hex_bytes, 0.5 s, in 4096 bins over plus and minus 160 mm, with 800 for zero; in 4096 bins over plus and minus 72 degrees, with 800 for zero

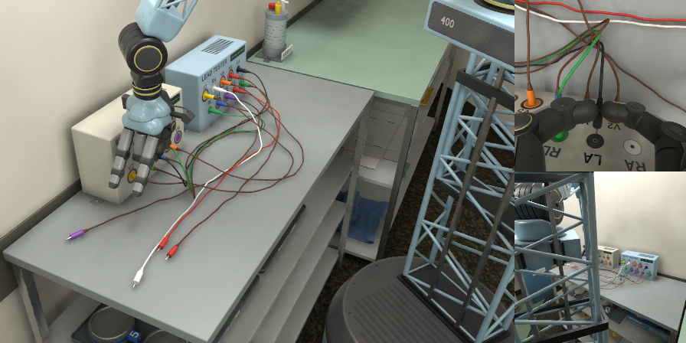R -207 684 1018, 0 99 12, -38 11 -92, 3, tips 0 -15 158, 30 123 158, 0 11 160, -30 121 160. Base. Camera 790, 2 57 82, 100 -4 0

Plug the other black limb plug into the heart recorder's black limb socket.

6E47F08087FB7A27FFFFF8008008008008008008008008008008008007FE800801
